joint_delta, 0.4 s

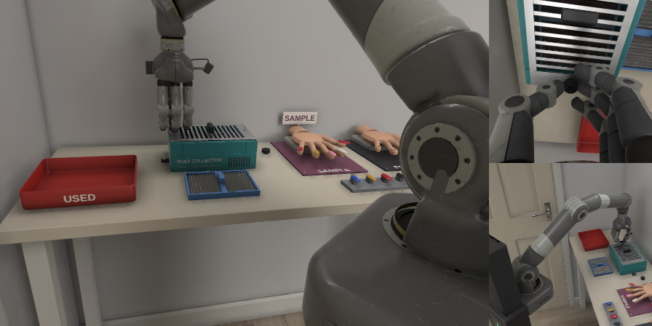R joints 24 45 24 68 -42 83 -172, 726 -119 112, 1 0 -100, -85 52 -1, 20, tips 0 -21 176, 30 14 176, 0 21 179, -30 13 176. Torso joints 634. Base. Camera 31 415 347, 60 -71 -37, -75 -66 6

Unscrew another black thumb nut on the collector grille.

R480496463499531499691510t500494500i500507500m500504500r500506500 B500500500
